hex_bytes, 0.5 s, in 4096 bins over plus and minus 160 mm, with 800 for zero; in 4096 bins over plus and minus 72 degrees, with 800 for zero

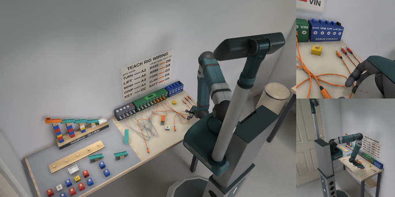R 311 1412 1213, -37 92 14, 34 0 94, 13, tips 17 27 106, 17 67 108, 6 44 74. Base. Camera 1449, 1 71 70, 100 -1 0

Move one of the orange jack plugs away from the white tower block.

80E7B59F87F587A821E0680180C800800800800800800800800800800
